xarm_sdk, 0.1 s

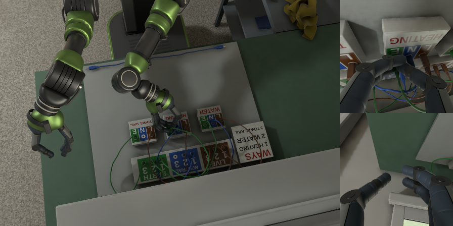R 721 -382 170, 61 -8 -79, -15 96 -22, 17, tips 0 -18 145, 12 17 147, -12 17 147. L 687 -32 58, 59 21 -78, -2 97 25, 0, tips 0 7 143, 12 6 140, -12 -10 145. Base. Camera 899 -114 992, -27 9 -96, 20 98 4
right.set_servo_cartesian([721.4, -381.9, 169.9, -164.5, 35.4, -162.0])
right.set_gripper_position(116)
right.move_thumb(0.0, -17.6, 145.4)
right.move_index(11.5, 16.6, 147.0)
right.move_middle(-11.5, 16.9, 146.7)
left.set_servo_cartesian([687.3, -32.1, 58.4, 162.2, 34.9, 170.6])
left.set_gripper_position(0)
left.move_thumb(0.0, 7.3, 143.3)
left.move_index(11.5, 6.5, 140.1)
left.move_middle(-11.5, -9.8, 145.0)
base.move(0.0, 0.0, 0.0)

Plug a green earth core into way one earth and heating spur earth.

right.set_servo_cartesian([722.9, -382.1, 168.9, -164.5, 35.3, -162.0])
right.set_gripper_position(117)
right.move_thumb(0.0, -17.3, 145.4)
right.move_index(11.5, 16.5, 147.1)
right.move_middle(-11.5, 17.0, 146.7)
left.set_servo_cartesian([687.2, -29.7, 51.5, 162.2, 33.9, 170.5])
left.set_gripper_position(3)
left.move_thumb(0.0, -25.9, 119.3)
left.move_index(11.5, 20.3, 130.6)
left.move_middle(-11.5, 19.9, 128.3)
base.move(-0.1, 0.0, 0.0)
